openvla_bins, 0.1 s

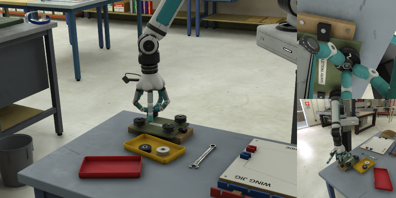R 14 46 1689, 6 95 31, 97 -14 22, 19, tips 0 -18 131, 112 -37 130, 10 14 132, -10 14 132, -109 -35 133. Base. Camera 690, -4 -94 -35

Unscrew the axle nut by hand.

128 128 129 128 128 128 23 128 131 128 128 128 128 127 126 128 129 126 128 128 128 128 128 128 128
